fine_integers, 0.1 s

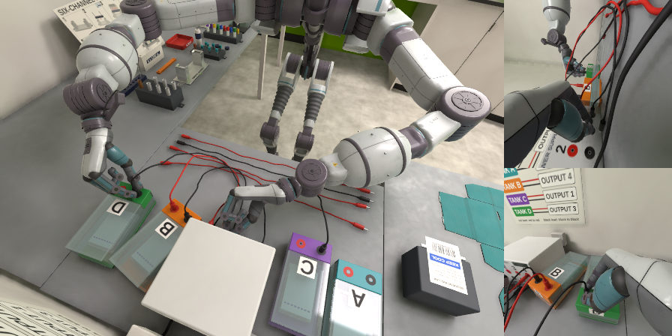R 945 -290 92, 1 58 -82, 100 -1 1, 0, tips 22 45 153, 24 71 155, 9 54 81. L 945 -13 42, 82 -19 -53, 0 94 -34, 0, tips 21 -51 152, 25 -67 155, 9 -54 85. Base. Camera 1173 101 632, -60 -17 -78, -33 94 4
94523,-28956,9218,-18810,-18666,-6077,0,2161,4547,15292,2426,7100,15474,905,5425,8088,94511,-1285,4194,-1961,21502,-3779,0,2079,-5054,15232,2512,-6717,15538,889,-5438,8508,0,0,0

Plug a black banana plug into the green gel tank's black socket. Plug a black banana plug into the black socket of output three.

94469,-28789,7316,-18822,-18656,-5904,0,2691,8258,13590,3163,3437,13558,904,5522,7899,94686,-1315,3998,-1964,21524,-3776,0,2100,-5295,15151,2540,-6484,15473,888,-5414,8436,-3,7,1
